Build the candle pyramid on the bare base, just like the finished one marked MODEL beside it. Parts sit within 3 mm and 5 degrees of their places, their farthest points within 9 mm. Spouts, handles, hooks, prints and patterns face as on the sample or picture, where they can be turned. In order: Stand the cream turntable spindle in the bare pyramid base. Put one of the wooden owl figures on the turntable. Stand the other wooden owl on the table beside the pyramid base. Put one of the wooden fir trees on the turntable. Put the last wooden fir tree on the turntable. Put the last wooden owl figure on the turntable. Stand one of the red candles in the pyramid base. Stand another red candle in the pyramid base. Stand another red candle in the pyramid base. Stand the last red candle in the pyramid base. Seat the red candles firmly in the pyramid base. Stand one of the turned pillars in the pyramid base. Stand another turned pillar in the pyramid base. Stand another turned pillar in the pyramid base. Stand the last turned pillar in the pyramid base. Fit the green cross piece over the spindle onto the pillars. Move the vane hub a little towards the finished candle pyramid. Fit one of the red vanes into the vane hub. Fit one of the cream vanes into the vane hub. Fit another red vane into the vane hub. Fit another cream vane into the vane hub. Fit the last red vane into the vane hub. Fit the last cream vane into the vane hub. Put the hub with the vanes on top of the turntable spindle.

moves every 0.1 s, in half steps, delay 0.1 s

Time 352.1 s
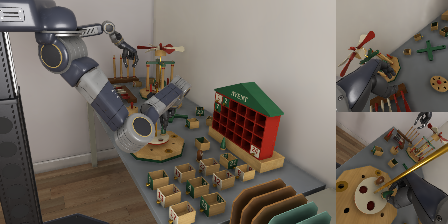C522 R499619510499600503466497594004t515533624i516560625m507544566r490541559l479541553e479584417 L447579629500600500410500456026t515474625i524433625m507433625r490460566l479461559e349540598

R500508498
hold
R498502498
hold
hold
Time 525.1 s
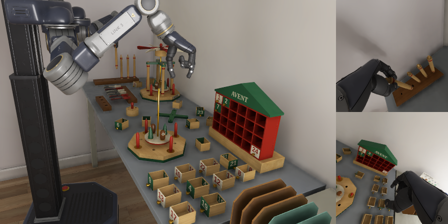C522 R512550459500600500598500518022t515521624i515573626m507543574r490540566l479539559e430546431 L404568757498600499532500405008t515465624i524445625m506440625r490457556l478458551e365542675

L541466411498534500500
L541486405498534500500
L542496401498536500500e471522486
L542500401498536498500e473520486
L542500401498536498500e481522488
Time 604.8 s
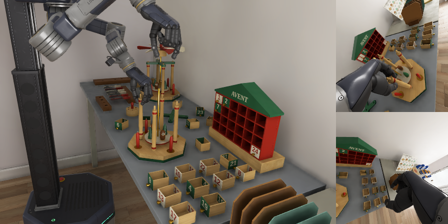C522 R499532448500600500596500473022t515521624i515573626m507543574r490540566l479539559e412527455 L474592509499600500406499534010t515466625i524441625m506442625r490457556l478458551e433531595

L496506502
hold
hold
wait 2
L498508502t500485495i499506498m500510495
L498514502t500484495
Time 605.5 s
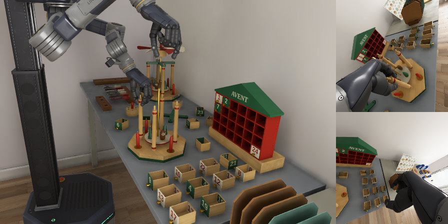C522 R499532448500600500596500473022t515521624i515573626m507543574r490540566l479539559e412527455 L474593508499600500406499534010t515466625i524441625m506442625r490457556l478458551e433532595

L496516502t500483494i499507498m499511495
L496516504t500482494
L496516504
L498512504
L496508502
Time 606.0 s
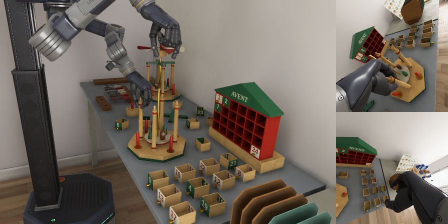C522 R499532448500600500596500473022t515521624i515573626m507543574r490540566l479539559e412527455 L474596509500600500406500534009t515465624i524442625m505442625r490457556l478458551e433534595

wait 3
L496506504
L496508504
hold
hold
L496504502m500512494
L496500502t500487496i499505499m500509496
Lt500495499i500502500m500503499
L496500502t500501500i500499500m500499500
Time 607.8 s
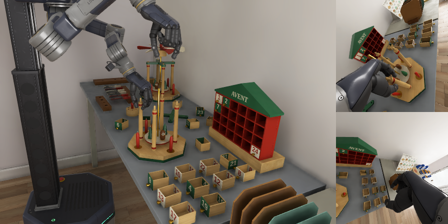C522 R499532448500600500596500473022t515521624i515573626m507543574r490540566l479539559e412527455 L474596508499600500406499534018t515470625i524437626m505437625r490458557l478458551e432534595

L498496502t500503500i500496500m501496500r500501506l501502505
L498480502t500507500i500493500m501493500l500500503e502486496
L498462502r500499503l500500502e506474498
L498450502m500496500r500500502l500500502
L498448502r500500502
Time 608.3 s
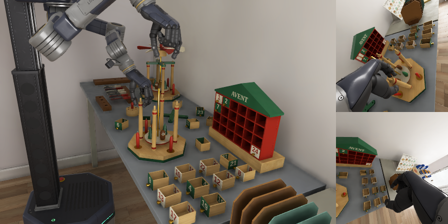C522 R499532448500600500596500473022t515521624i515573626m507543574r490540566l479539559e412527455 L474592508499600500406499534029t515475625i524431626m506431626r490460564l478460557e433531595

L498454502
L498466502
L498482502l501500501
hold
L496498502
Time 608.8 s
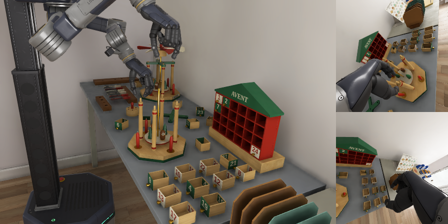C522 R499532448500600500596500473022t515521624i515573626m507543574r490540566l479539559e412527455 L474582508499600500406499534032t515477625i524430626m506430625r490460566l478460559e435527596

hold
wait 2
L503476514500496500500t500507500i500492500m500492500
L511454533500492500500t500516500i500484500m500484500
L522450558500484500500t500516500i500484500m500484500
L530462581500476500500e522482552
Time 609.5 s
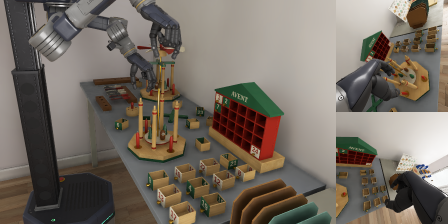C522 R499532448500600500596500473022t515521624i515573626m507543574r490540566l479539559e412527455 L476576513499600500405499530053t515487625i524419626m506419626r490460566l479460560e436525599

L537478595500474500500e523484562
L538492599500472500500
L537498597500472500500
L533498591500474500500
L527500572502480500500
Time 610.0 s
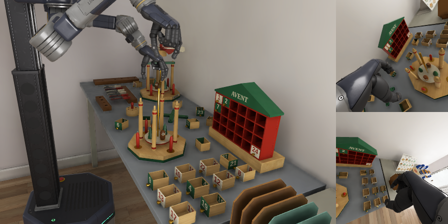C522 R499532448500600500596500473022t515521624i515573626m507543574r490540566l479539559e412527455 L487572538500600499400500504067t515494625i524413626m506412625r490460566l479460560e442523616

L518498550502486500500
L506498525500492500500
hold
hold
hold
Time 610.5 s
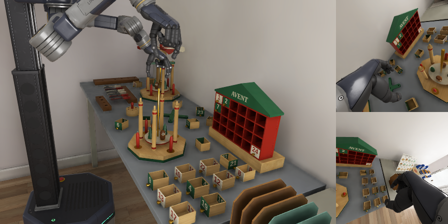C522 R499532448500600500596500473022t515521624i515573626m507543574r490540566l479539559e412527455 L490572547499600500400499495067t515494625i524413626m506412625r490460566l479460560e442523623

B500497505
B501487517
B503474533
B505463545
B506459549
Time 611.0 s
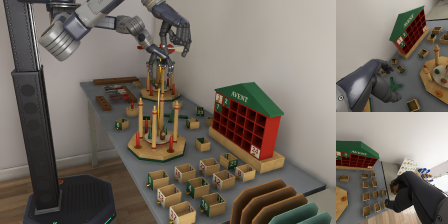C522 R509531452500600499598500480022t515521624i515573626m507543574r490540566l479539559e420527452 L494572550500600499401500488067t515494625i524413626m506412625r490460566l479460560e442523622

B505462545
B504472535
B502486519
hold
hold
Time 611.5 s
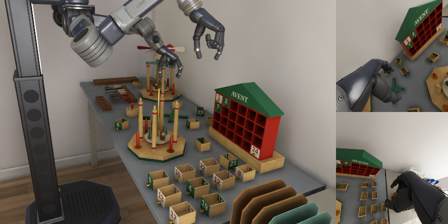C522 R532533456499600500600501493022t515521624i515573626m507543574r490540566l479539559e444527446 L503573552499600500403499476067t515494625i524413626m506412625r490460566l479460560e441523618

hold
hold
hold
hold
hold
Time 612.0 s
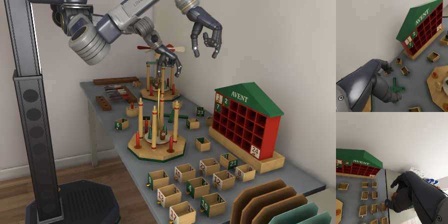C522 R531532456500600500600500492022t515521624i515573626m507543574r490540566l479539559e443527447 L503572552499600500403499476067t515494625i524413626m506412625r490460566l479460560e441523617

hold
hold
L498502504
L501518512500496500500
L504538526500492500500
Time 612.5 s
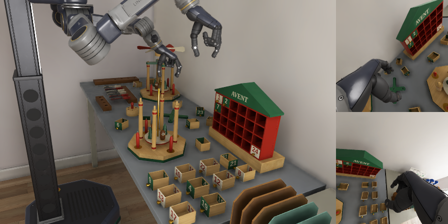C522 R530532457500600500600500493022t515521624i515573626m507543574r490540566l479539559e443527446 L502573553500600500403499476067t515494625i524413626m506412625r490460566l479460560e441524618

L505556540500488500500
L506570553500486500500
L508576555500486498500e490534519
L508576557500486498500e488532521
L508576555500486498500e489534515
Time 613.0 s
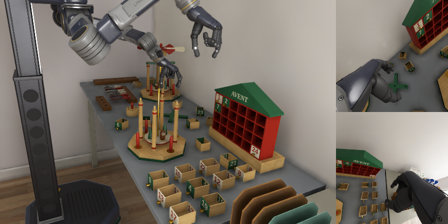C522 R530532457500600500600500493022t515521624i515573626m507543574r490540566l479539559e443527446 L505591565500600500407500464067t515494625i524413626m506412625r490460566l479460560e439532623

L508576555500484500500e487536511
L508576553500484500500e485538507
L510576555500486498500e485534507
L508576555500486498500e488532501
L508576555500484500500e488532493
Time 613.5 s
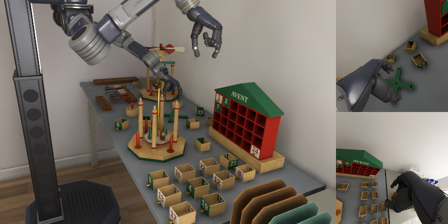C522 R530532457500600500600500493022t515521624i515573626m507543574r490540566l479539559e443527446 L508612580500600500413500452067t515494625i524413626m506412625r490460566l479460560e435542626

L508574553500486500500
L506566549500488498500
L505550539500490498500
L502534526500492498500
L499516512
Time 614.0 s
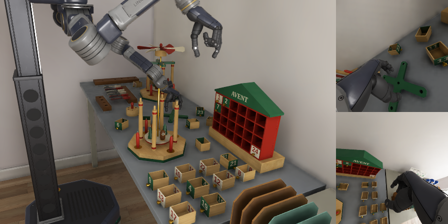C522 R530532457500600500600500493022t515521624i515573626m507543574r490540566l479539559e443527446 L511630593500600500419500442067t515494625i524413626m506412625r490460566l479460560e432550625

hold
hold
hold
L498514500t500499500m500501500
L498528500500500502500t500495500i500502500m500503500r500500499l500500499
L498532500t501500500i500499500m500501500r500501500l500501500
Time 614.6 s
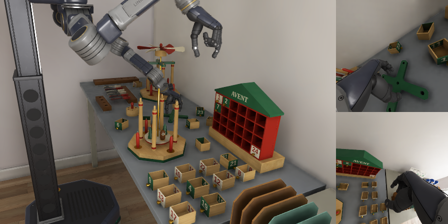C522 R530532457500600500600500493022t515521624i515573626m507543574r490540566l479539559e443527446 L511634593500600500420500441066t515494625i524413626m506413625r490460566l479460560e431551623

L498524500t500496500i500502500m500503500r500500499l500500499
L498514500t500498500i500502500m500503500r500500501l500500501
L496506502t500497500i500504500m500505500
Lt500497500i500504500m500505500
Lt500497500i500504500m500505500
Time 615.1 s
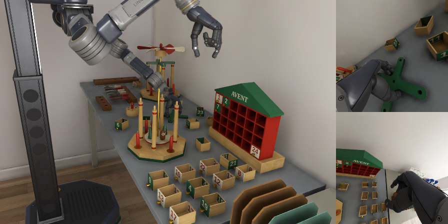C522 R530532457500600500600500493022t515521624i515573626m507543574r490540566l479539559e443527446 L511639593500600500419499441058t515490625i524416626m506418625r490460566l478461560e431554619

Lt500496500i500505500m500505500
L498498500i500505500m500505500
Lt500496500i500505500m500505500
Lt500499500i500501500m500501500
Lt500494499i500502499m500502499r500500499l501500499
Lt500490498i500503499m500503498r500500497l501500497
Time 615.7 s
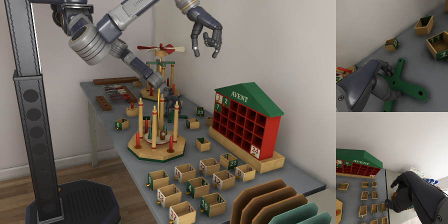C522 R530532457500600500600500493022t515521624i515573626m507543574r490540566l479539559e443527446 L511639593500600500419500441049t515487625i524421626m506424626r490460566l479461560e431554619

Lt501488498i500505499m500505498
Lr500500497l501500497
L498496502t501489499i500507500m500507499r500500497l501500497
L498482502r500500497
L498468502m499507499r500500497l500500498e507482515
L496464502t501488499r500500497l500500498
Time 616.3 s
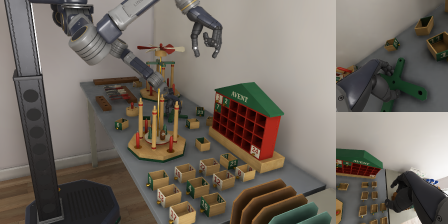C522 R530532457500600500600500493022t515521624i515573626m507543574r490540566l479539559e443527446 L511638593500600500419500441047t515485624i524423626m507424625r490460562l479460555e431553620

L496468500
L498482500i500505499r500499497l500499498
hold
L498498502
Lr500499499l500499499
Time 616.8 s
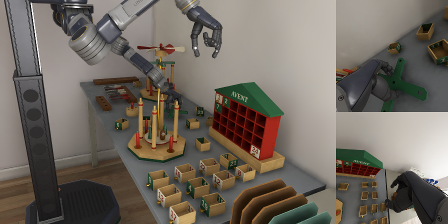C522 R530532457500600500600500493022t515521624i515573626m507543574r490540566l479539559e443527446 L511632593500600500420500441047t515485624i524423625m507425625r490460558l479460553e432550623

L496494500
L496470496500508500500
L497444492500516498500r499499499
L495420488500524498500e505466544
L493404483498530500500e506454549
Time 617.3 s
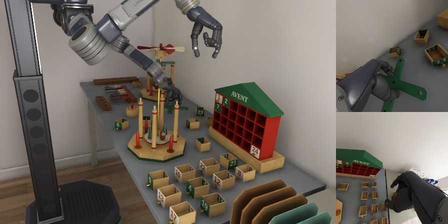C522 R530532457500600500600500493022t515521624i515573626m507543574r490540566l479539559e443527446 L511624592500600500415500448047t515485624i524423625m507425625r490458556l478459551e432548627

L493394481498530500500
L493394481498530500500
L493394481498532500500e502456532
L493394481498532500500e500448532
L493396481498532500500e502450522
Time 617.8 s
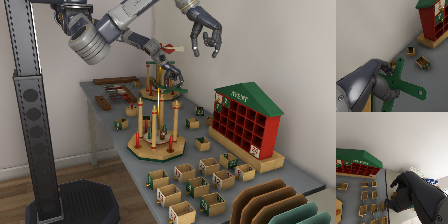C522 R530532457500600500600500493022t515521624i515573626m507543574r490540566l479539559e443527446 L510595586501600498403500475047t515485624i524423625m507425625r490458556l478459551e432536640

L495396482498530500500e501452518
L495394482498530500500e499454516
L494396479498532500500e504454506
L494402473498534500500e504458500
L495410463498536500500e509464489
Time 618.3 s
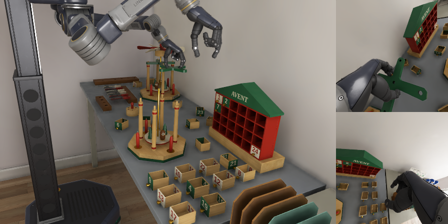C522 R530532457500600500600500493022t515521624i515573626m507543574r490540566l479539559e443527446 L509567580500600497400501505047t515485624i524423625m507425625r490458556l478459551e432522645

L496430450498536500500
L495452439500536500500
L496472427502536500500
L496488419502538500500
L496498415502538500500e523498440
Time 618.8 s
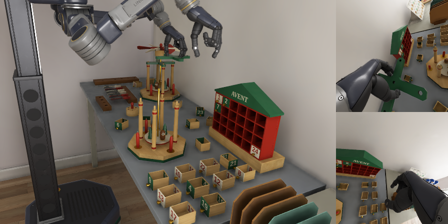C522 R530532457500600500600500493022t515521624i515573626m507543574r490540566l479539559e443527446 L508552564499600497408500539047t515485624i524423625m507425625r490458556l478459551e436516638

L497502413502536500500
L497502413502536498500
L495504411500536498500
L493508409500536498500
L487516407502536498500
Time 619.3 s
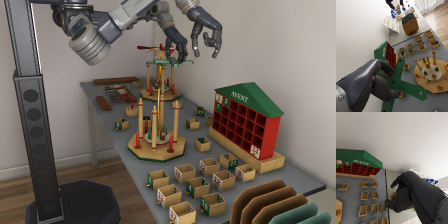C522 R530532457500600500600500493022t515521624i515573626m507543574r490540566l479539559e443527446 L508554539498600500427499568047t515485624i524423625m507425625r490458556l478459551e441517619

L479528408502530498500e500504418
L471540413500522498500
L464552425498512500500
L459558437498504500500
L466548453
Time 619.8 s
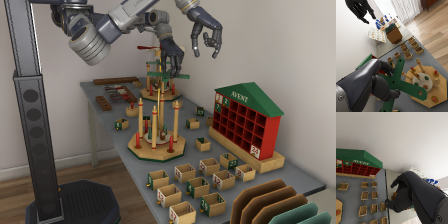C522 R530532456500600500600500493022t515521624i515573626m507543574r490540566l479539559e443527446 L502565516498600501443498582047t515485624i524423625m507425625r490458556l478459551e441521599

L474532470
L485514487
L492504497
hold
hold
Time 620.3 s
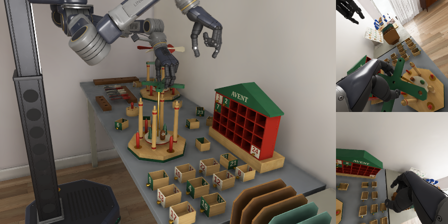C522 R530532457500600500600500493022t515521624i515573626m507543574r490540566l479539559e443527446 L498571510499600501443499582047t515485624i524423625m507425625r490458556l478459551e440525596

L485496487
L474496472498502500500
L476498472
L483502485
L490508495
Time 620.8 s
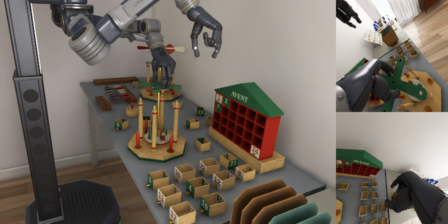C522 R530532456500600500600500493022t515521624i515573626m507543574r490540566l479539559e443527446 L494571505499600500444499583047t515485624i524423625m507425625r490458556l478459551e440525594

L496512500
L498508502
L496502502
hold
hold
L496518502
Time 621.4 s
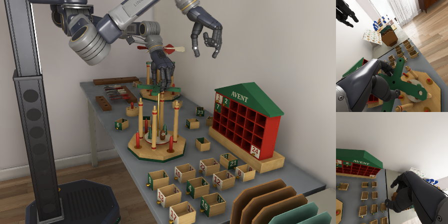C522 R530532457500600500600500493022t515521624i515573626m507543574r490540566l479539559e443527446 L494573504499600500444499583047t515485624i524423625m507425625r490458556l478459551e439526593

L496536502e496514496
L498542502e496512494
L498534502e496512494
L496522502e496512496
L496506502500498498500
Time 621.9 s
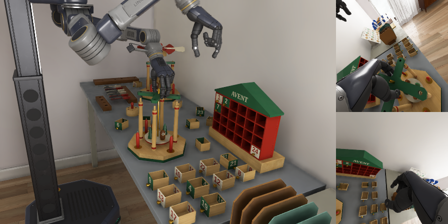C522 R530532457500600500600500493022t515521624i515573626m507543574r490540566l479539559e443527446 L494582504499600500444499583047t515485624i524423625m507425625r490458556l478459551e439529593

hold
hold
L498502504
L498508504
L498512504
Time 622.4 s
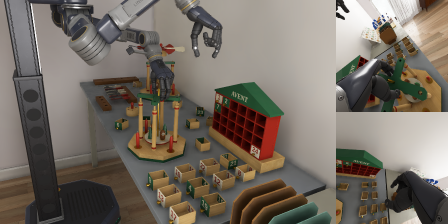C522 R530532457500600500600500493022t515521624i515573626m507543574r490540566l479539559e443527446 L494583504499600500443500582047t515485624i524423625m507425625r490458556l478459551e439530593

L496510502
hold
hold
hold
L496506502t502480497i500508499m499509498r500499500
L496512502t503471493i500513498m499514496
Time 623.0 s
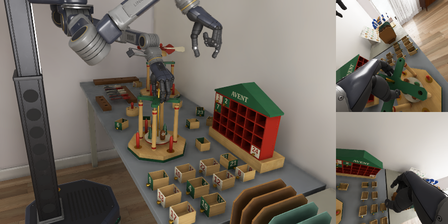C522 R530532457500600500600500493022t515521624i515573626m507543574r490540566l479539559e443527446 L494585505499600500443500582047t515485624i524423625m507425625r490458556l478459551e439531593

L496512504t503471493
L496510504500502502500t502470493i499515498m499516496
hold
Lm498516495
hold
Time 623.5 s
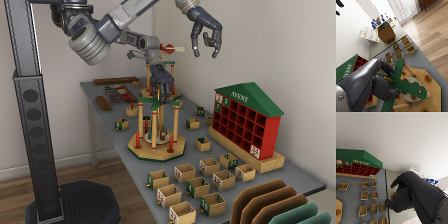C522 R530532457500600500600500493022t515521624i515573626m507543574r490540566l479539559e443527446 L493587505499600500444500583045t516484624i523423626m507425625r490457556l478459551e438533593

hold
L498512504
L496518504
L492518503
L496514506
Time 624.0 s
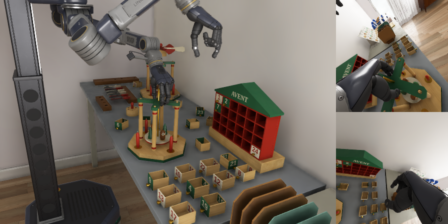C522 R530532457500600500600500493022t515521624i515573626m507543574r490540566l479539559e443527447 L493588504499600499444500583045t516484624i522423626m506425625r490457556l478459551e438533592

hold
hold
hold
hold
hold
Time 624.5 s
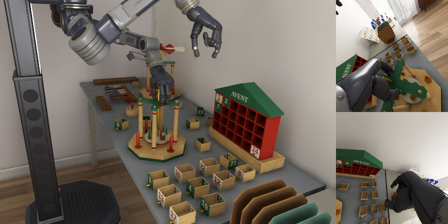C522 R530532457500600500600500493022t515521624i515573626m507543574r490540566l479539559e443527447 L493589504499600499444500583045t516484624i522424626m506425625r490457556l478459551e438533592

L495516508
L496518506
hold
Lt501471493i501514497m499515496r500499499
hold
hold
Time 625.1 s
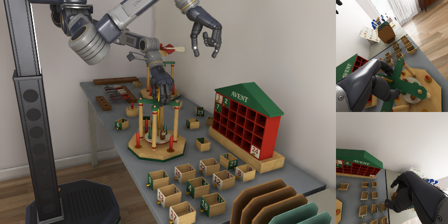C522 R530532457500600500600500493022t515521624i515573626m507543574r490540566l479539559e443527447 L494589505499600499444500583044t516484624i522424625m506426625r490457556l478459551e438534593

L496506502
L496498500t500477495i501510498m499511497
L496498500t500492499i500503500m500504499
Lt500501500i500499500m500499500
Lt500502500i500498500m500498500
Lt500502500i500497500m499497500
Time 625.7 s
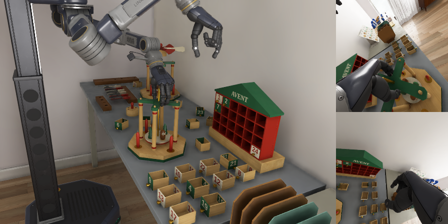C522 R531532457500600500600500493022t515521624i515573626m507543574r490540566l479539559e443527447 L494589505498600500444499583047t515486624i522424625m507425625r490457556l478459551e438533592

Lt500502500i500497500m499497500
L496494502t500504500i500495500m500495500r500501501l500500501
L496480502t500508500i501490500m500490500r500502504
L498466502t500506500i501492500r500501503l501502505
L498466502i501496500r500502506l500501503
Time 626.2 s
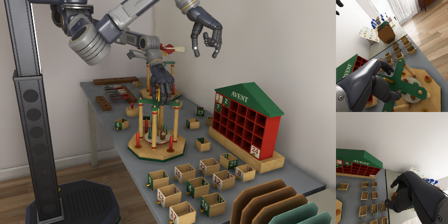C522 R530532457500600500600500493022t515521624i515573626m507543574r490540566l479539559e443527446 L494586504498600500444499583063t515493624i523414625m506416625r490458558l478459552e438533592

L496470502r500501504l501503504
L496482502r500500504l501502503
L498494502r500500502l501501503
Lr500500502
Lr500500502
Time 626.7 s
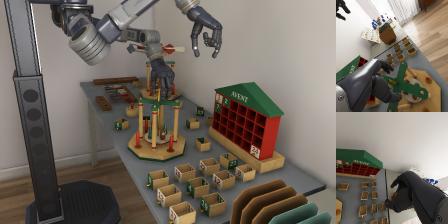C522 R530532457500600500600500493022t515521624i515573626m507543574r490540566l479539559e443527446 L494582505498600500444499583068t515495624i524412625m506412625r490459564l479462558e439530593

L496494502498498500500t500496500i500504500m500504500r500500502l500499501
L498474504496494504500t500488500i500512500m500512500
L500452506493490510500t500488500i500512500m500512500e504476504
L499438508489486513500t500489500i500512500m500512500e505472510
L499440510485482519500t500490500i500512500m500511500e505478512
L501456512482480521500t500491500i500505500m500504500e503494514
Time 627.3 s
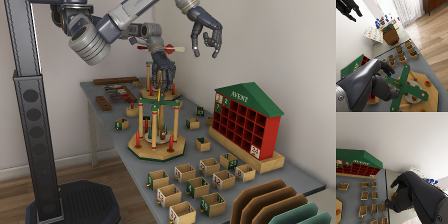C522 R530532457500600500600500493022t515521624i515573626m507543574r490540566l479539559e443527446 L494573505492600494438500579043t515483624i524425625m506425625r490459566l479461559e440526595

L501476514480478521500t499496500i500505500m500505500e505506516
L501490512481478519500t499497500
L501496512479480518500m500502500
L499500514479480516500t501488497i499507498m500505498r500500498l500500499
L499500512479478516500t501495499i500503500m500502500r500501500l501500500
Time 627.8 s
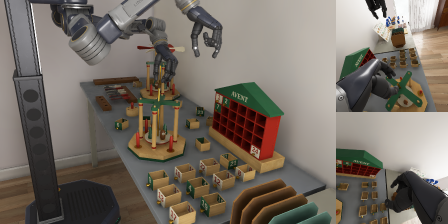C522 R530532457500600500600500493022t515521624i515573626m507543574r490540566l479539559e443527446 L495566507477593473424500565027t515475625i524433625m506433625r490459566l479461559e441528602

L499504512477478516500t500501500i500499500m500500501l500500501
L499510512477480514500t499505501m500498501r500500501
L499522514477480512500
L499530512479480510500
L497530510483486509500
